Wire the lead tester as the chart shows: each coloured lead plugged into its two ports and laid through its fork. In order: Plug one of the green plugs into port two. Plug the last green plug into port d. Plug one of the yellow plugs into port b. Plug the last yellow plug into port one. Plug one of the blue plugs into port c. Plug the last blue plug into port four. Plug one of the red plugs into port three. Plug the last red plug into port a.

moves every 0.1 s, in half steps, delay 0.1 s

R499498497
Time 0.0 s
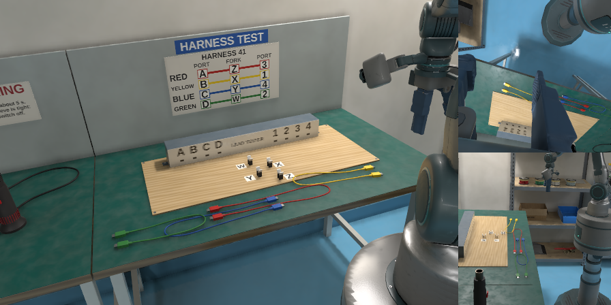C529 R609599443500600500406500466090e584479370

B504498500
B513495500
B525489500
B537484500
B547479500
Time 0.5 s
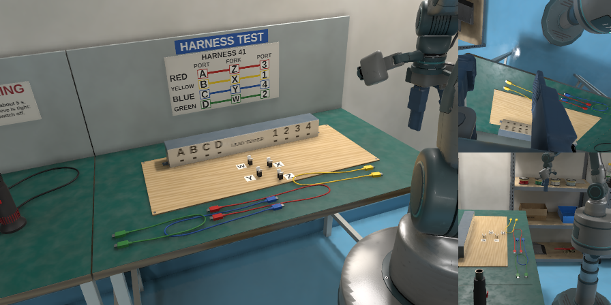C529 R610599450500600500406500466090e585479376

B555476500
B559475500
B559475500
B557476500
B551478500
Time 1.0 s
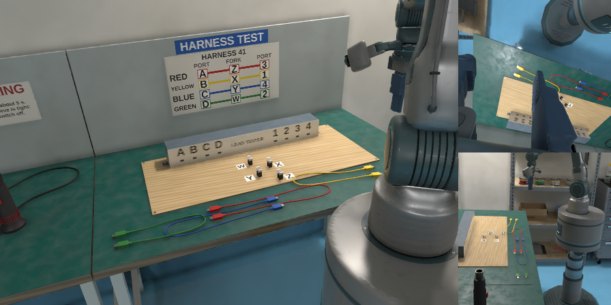C529 R611599482500600500406500466090e586479406

B543481500
B532486500
B519492500
hold
hold
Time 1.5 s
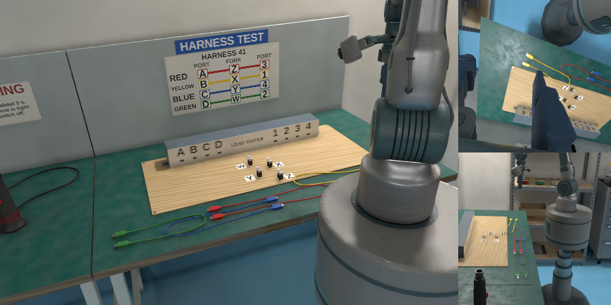C529 R613599501500600500406500466090e587479427

hold
hold
hold
hold
hold
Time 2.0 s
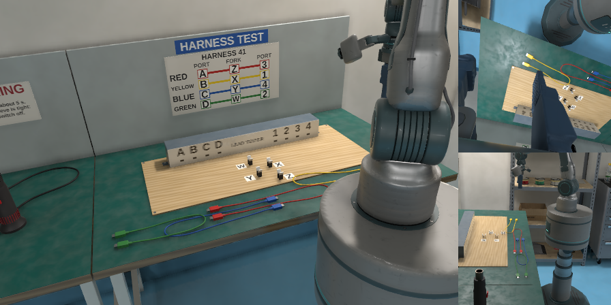C529 R613599500500600500406500466090e587479427

R455498484499490502460
R408500471499480504460
R377500462499474504460
R374502460498474504500
R373502460497472505466
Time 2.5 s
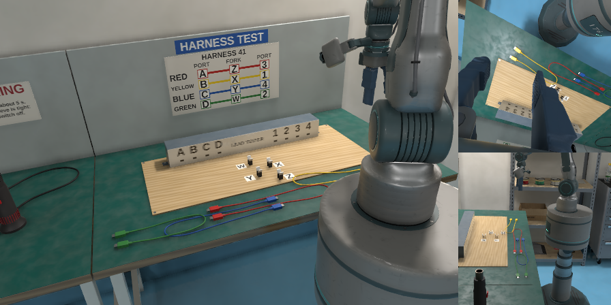C529 R594600495499600499411498454061e583478422

R372502460496472507500
R371500460496472507500
R372502460497472508500
R373502460497472508500
R374502459495472506500
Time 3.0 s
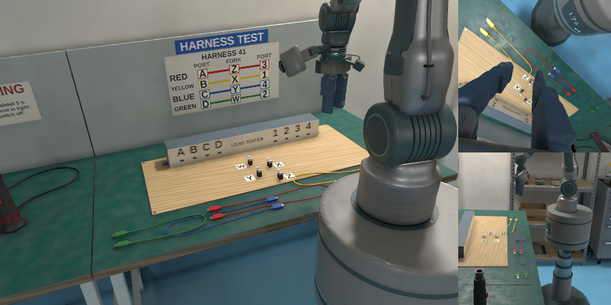C529 R562601486496600496426495433040e577477416

R372500462495472506500
R372502462495474506500
R371502460495474506500
R371502460496472507500
R372502462496472507500
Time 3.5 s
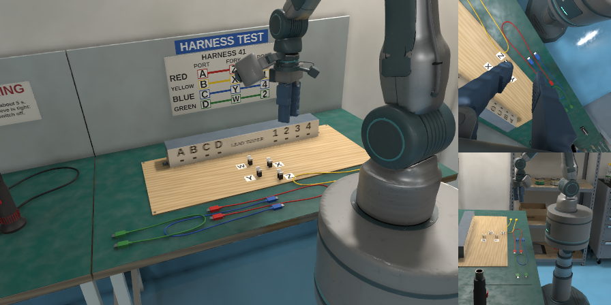C529 R529602477496600491444490418040e570477418

R373502462494472505500
R373500462494472505500
R372500461495472506500
R375502461495472506500
R373502463493472504500
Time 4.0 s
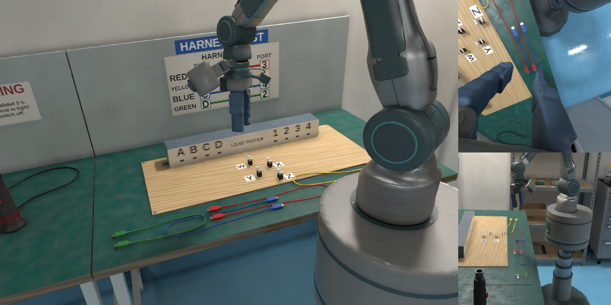C529 R496603467496599486467486407040e556481424

R373502464493474504500
R372502464493474504500
R375502463495472503500
R375500462495472503500
R375500462495472504500
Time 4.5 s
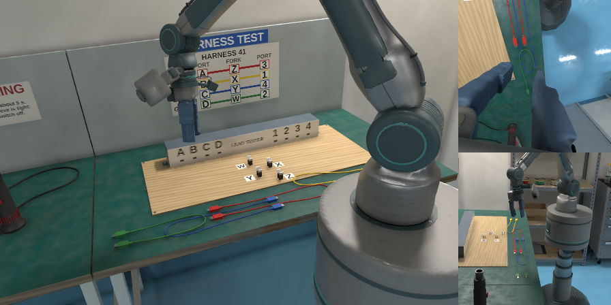C529 R463604459500598481490481402040e535490429

R375502465495472504500
R374502465494472502500
R375502465494474502500
R377502466494474502500
R384502467494474501500
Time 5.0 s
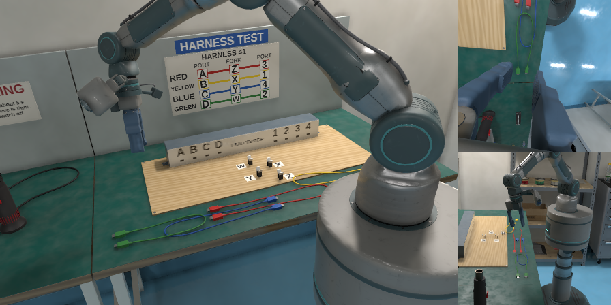C529 R430605450505597477514476404040e512506430

R399502471496478501500
R419502476496482503500
R456500485
hold
R504494500500500502500
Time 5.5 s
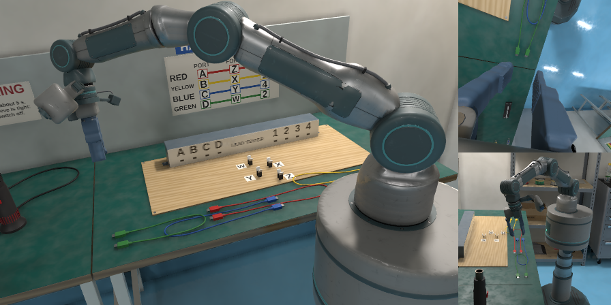C529 R409606445509596475529473408040e494530430

R504496500
hold
hold
R504502500
R504512500e494526503
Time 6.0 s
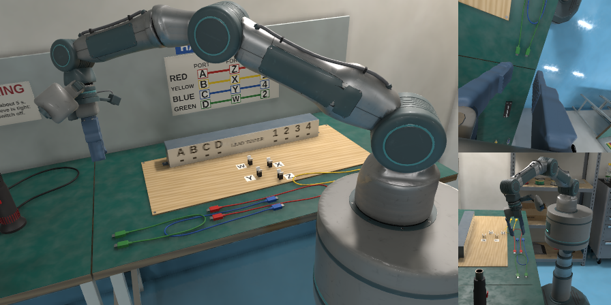C529 R409605445508596475529474408040e494530430

R504524498e494542503
R504536498e494554503
R504542498e494556503
R504550500e494558503
R504556500e494560503
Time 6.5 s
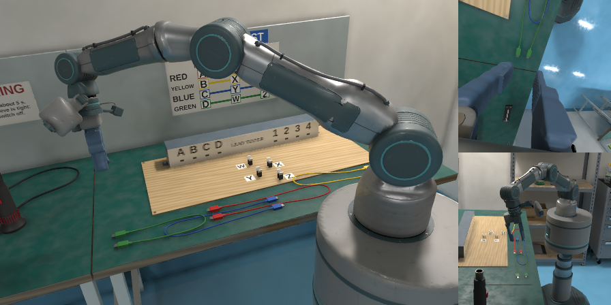C529 R410615445508596475529473408040e494537430

R504552498e494558503
R504546498e494558503
R504544498e494558503
R504544500e494558503
R502544500e494558503
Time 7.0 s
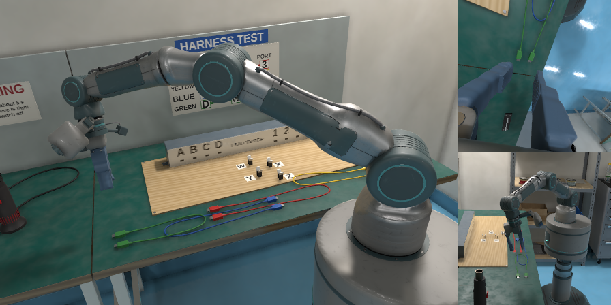C529 R410628445508596475529473408040e493550430

R502542500e494556503
R504544498e494554503
R504542498e496554502
R504540498e496556502
R504542498e494556503
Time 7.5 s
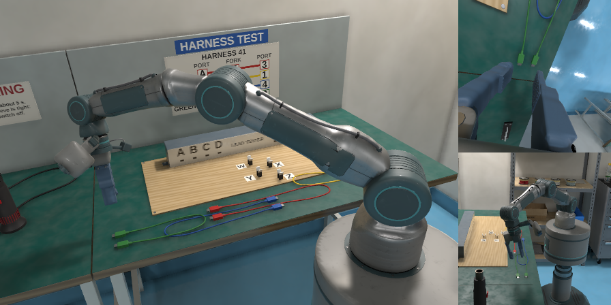C529 R410640445508596475529473408040e493562430

R504544498e494556503
R502544500e494556503
R502542500e494554503
R504540500e496552502
R504538498e496554502
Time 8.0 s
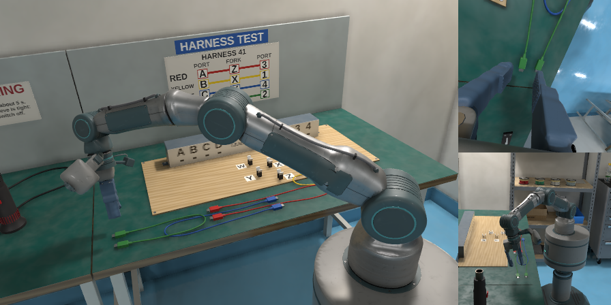C529 R410652445508596475529474408040e493574430

R504530498e496554500
R502520498e496542502
R504508500
hold
hold
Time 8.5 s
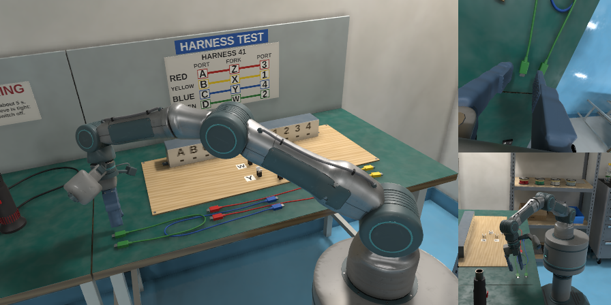C529 R410658445508596475529474408040e494583430

hold
hold
R504518502500500500483
R509538505
R509546505
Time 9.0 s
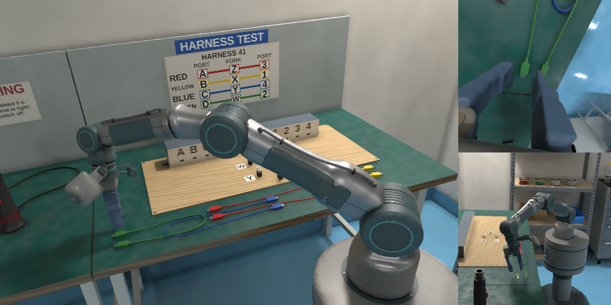C529 R410661445508596475529473408039e493583430

R508536503500498500500
R506528497
R506522495
R503514494
R504508496
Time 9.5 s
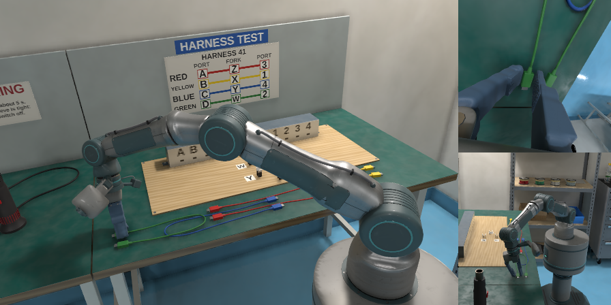C529 R411670445509596475530473408023e493585431

hold
hold
R504504496498500500490
hold
hold
hold
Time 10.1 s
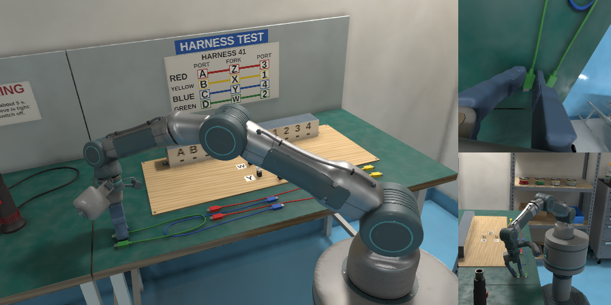C529 R411670445508596475530473408017e493585431

R502498498
R502484498
R502466498
R504458498
R504464500
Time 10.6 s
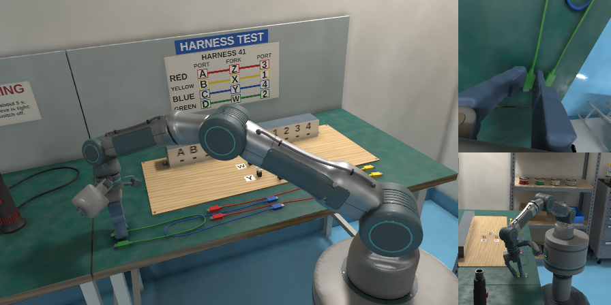C529 R411668445508596474530473408017e493584430

R504482500
R502492500
hold
hold
hold
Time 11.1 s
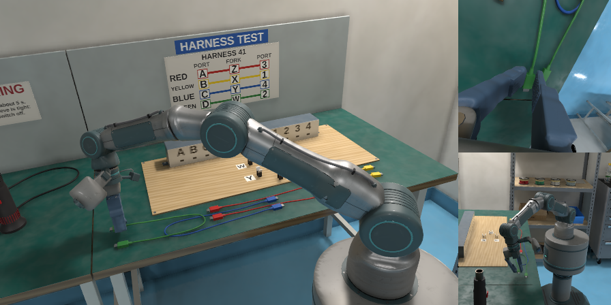C529 R411664445508596474530473408017e494583430

hold
R504496498
R506494497
hold
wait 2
R496494518500524500500
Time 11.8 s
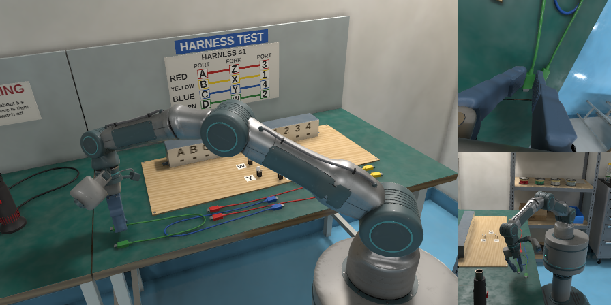C529 R411663445508596474530473408017e494582430

R488488537500550500500
R478484558500574500500
R475484567501584502500
R473484575501590502500
R474484575501592502500
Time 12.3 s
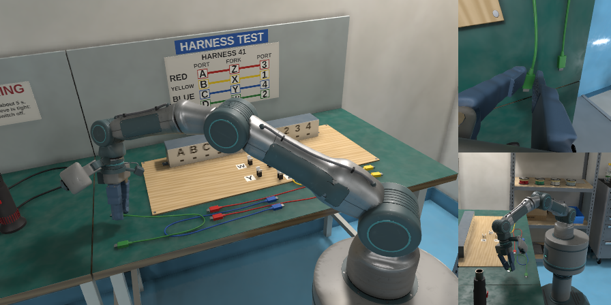C529 R407661458494596473477473407017e496583436

R480484577503592500500
R490486579504592501500
R505486579503592502500
R522488583503592503500
R545490586502592500500
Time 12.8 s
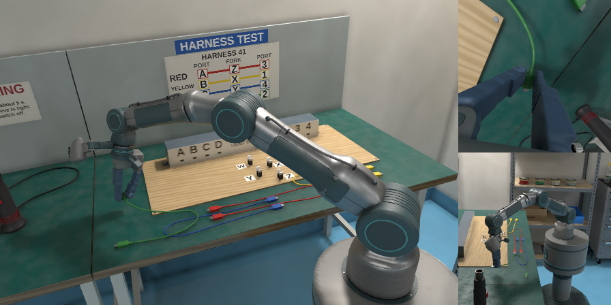C529 R404658478477596486415473454017e500580442

R567492587502592500500
R588496586504590499500
R602496587504590499500
R609498587502590499500
R611498587500588497500
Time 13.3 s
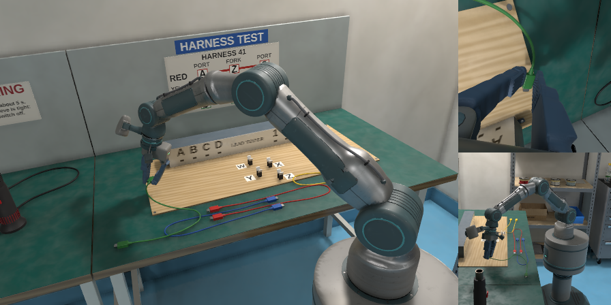C529 R424658501474596508409473531017e513565444

R615500582501580496500
R620500576502570497500
R627498568504560497500
R629498560501550498500
R632498551501538496500
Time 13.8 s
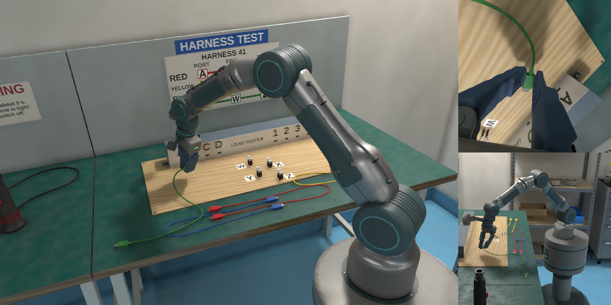C529 R454658521484596522446473580017e526556447

R632500546501530496500
R634498544500526498500
R632498542500522498500
R624500540500510498500
R611500536500498498500
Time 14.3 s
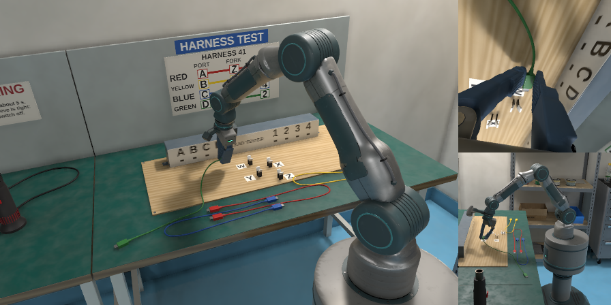C529 R487659532490596525467473591017e541549450

R602500535500486498500
R591500533502478498500
R576502526500480498500
R557500520500486500500
R539500515500492500500
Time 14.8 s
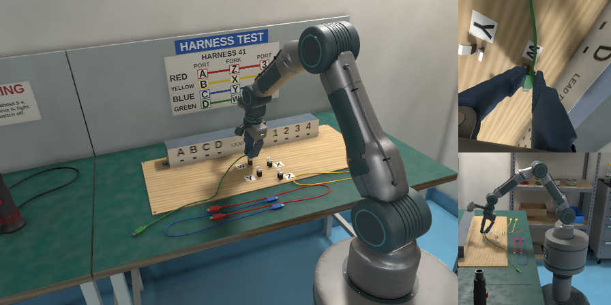C529 R510659541488596523455474585017e552546453

R527500511
hold
R506498501
hold
hold
hold
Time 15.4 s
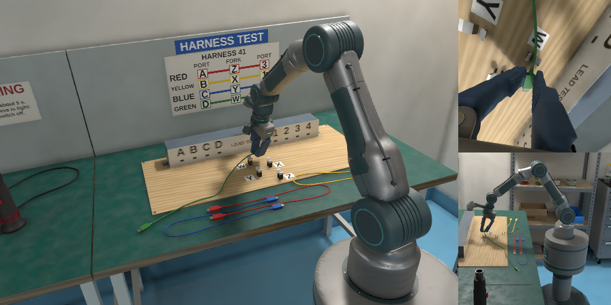C529 R515660543487596523453474584017e555546454

hold
hold
R500498498
R498498498
hold
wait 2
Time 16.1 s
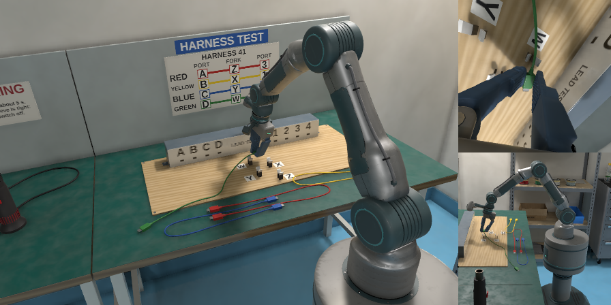C529 R514660543487596523453474584017e555547454

R506512505510500485500
R511526509518500470500
R515530511519500466500
R522522513517498473500
R534510517512496484500
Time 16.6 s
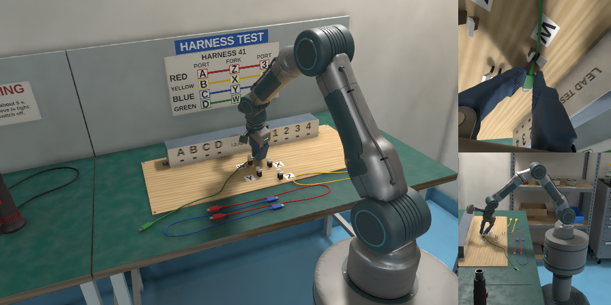C529 R517665545504594532448475581017e551548455

R548502520505490494500
R565496516500468500500
R573492508500446502500
R570488502500438502500
R562490501500442500500
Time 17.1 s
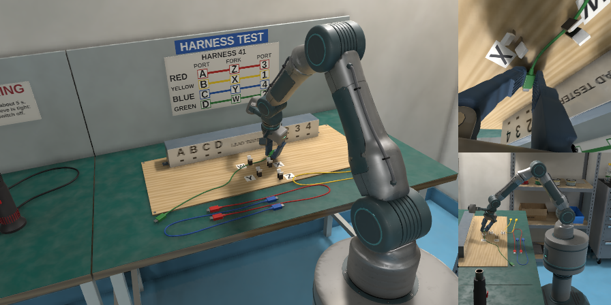C529 R531665548498593537427474563017e557547455

R559494502498444500500
R555494504496444501500
R552492506495442502500
R547490510493440505500
R540490519488434506500
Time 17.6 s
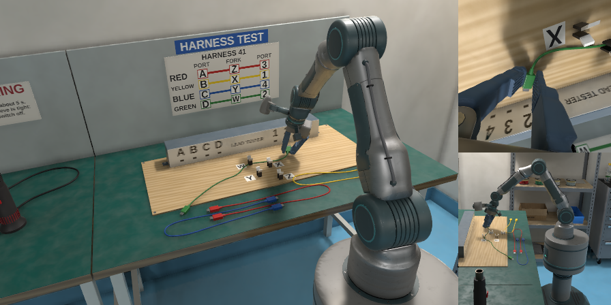C529 R545664550480594529406474520017e569545456

R534490528481430507500
R523492533477436506500
R512494532477448505500
R501500532480466500500
R495506531487482498500
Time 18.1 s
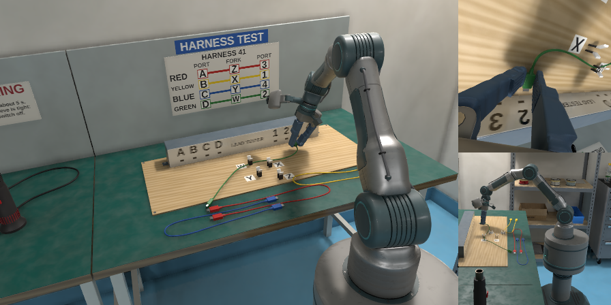C529 R552662558467594498409468475017e576557472

R490508527491492498500
R490506522495498497500
R491502518498500498500
R492500514
R495498507
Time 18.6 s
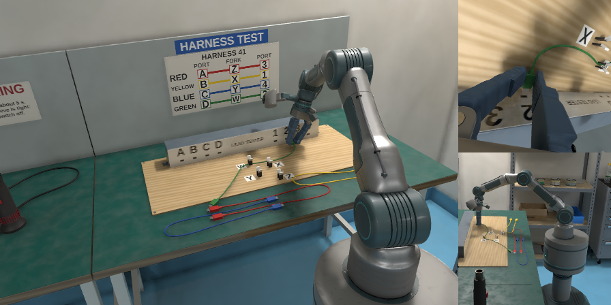C529 R550664564469594490410467472017e574568482

hold
R500496498
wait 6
R498498498
hold
hold
hold
hold
R496498501502498500500
R493498505502498502500
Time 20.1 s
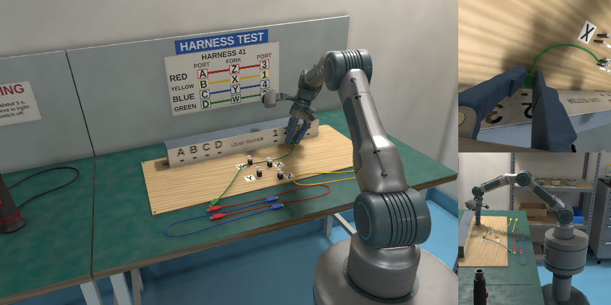C529 R550664565469594490410467472017e574569483

R494500509
R496500509
R496498509502500500500
R494496511
R492496514
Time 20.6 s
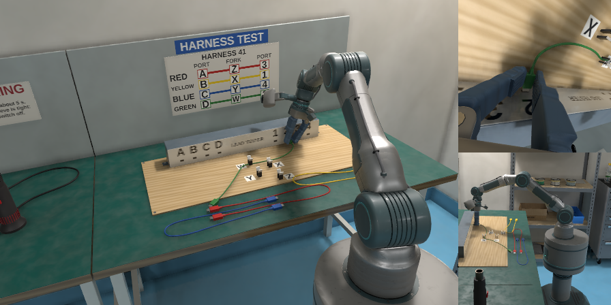C529 R549665568468594491410467471017e574571484

R491496516
R492496514
hold
hold
R498496500
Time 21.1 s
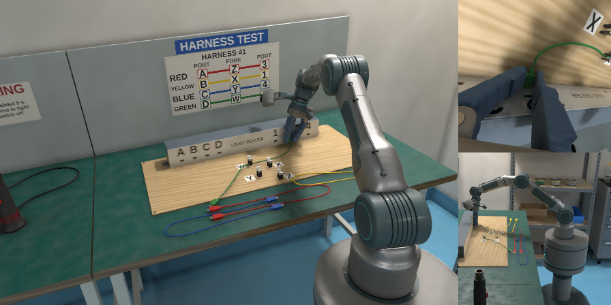C529 R548665570468594491410467471017e573574486

R499496496
R499496494
hold
hold
R499496494500500500510
R499496494500500500505
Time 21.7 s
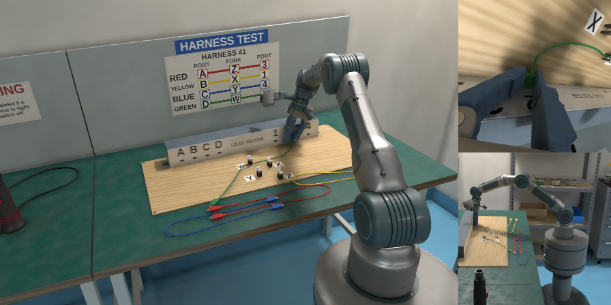C529 R548665570468594492410467471017e573572485

hold
hold
hold
hold
R500476492
R498456480500496500500
